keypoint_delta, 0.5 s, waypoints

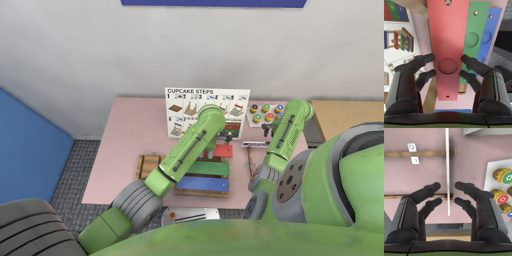R 396 768 355, 0 100 1, 3 -1 100, 26, tips 18 -21 146, 18 21 147, -18 21 147, -18 -21 147. L 58 686 268, 0 100 1, -9 1 -100, 49, tips 18 32 146, 18 -33 146, -18 -32 146, -18 32 146. Base. Camera 893, 0 88 48, 100 0 0

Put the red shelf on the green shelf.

R500500500499500496499500505i500500500m500500500r500500500 L500514500501500515499500485t500463484i500551474m500552472r500451476 B500500500
